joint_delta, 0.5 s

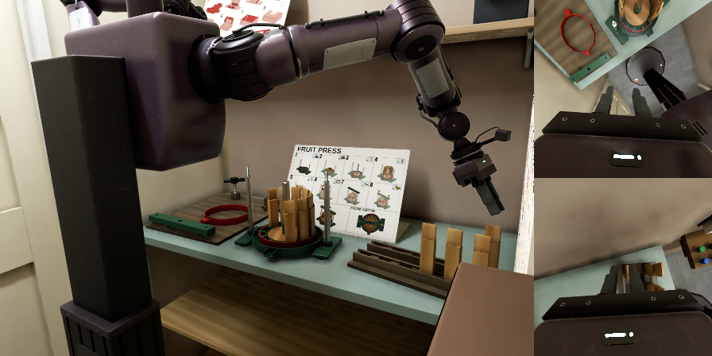R joints 111 54 -146 69 -71 -3 -155, 487 -610 201, -11 -49 -87, -98 20 1, 20. L joints 158 39 -114 128 -76 53 135, 342 137 476, -1 0 -100, -63 -78 1, 34. Torso joints 854. Base. Camera -473 -637 495, 80 55 -23, 55 -83 -5

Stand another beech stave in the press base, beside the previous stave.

R495495501493501504499500 L498498496495500497494500 B497500500
